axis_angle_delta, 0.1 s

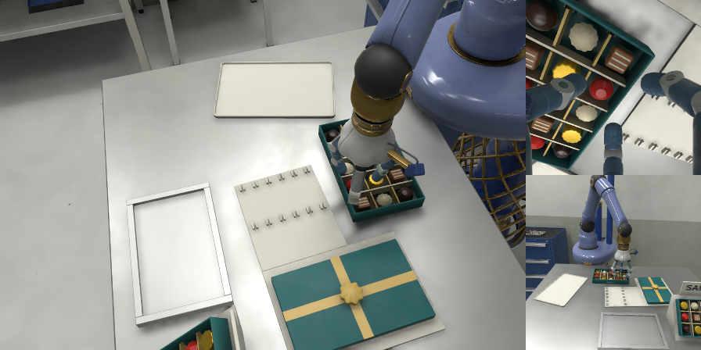R 398 287 964, 3 0 -100, 99 12 3, 54, tips 0 -35 147, 30 17 147, -30 17 147. Camera 581 743 1657, -2 -58 -82, -99 12 -6

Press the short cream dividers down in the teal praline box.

position: -0.1 0.1 0.0; rotation: -0.09 1.00 0.00 1.2; gripper: 5.4; index: 0.0 0.0 0.0; middle: 0.0 0.0 0.0
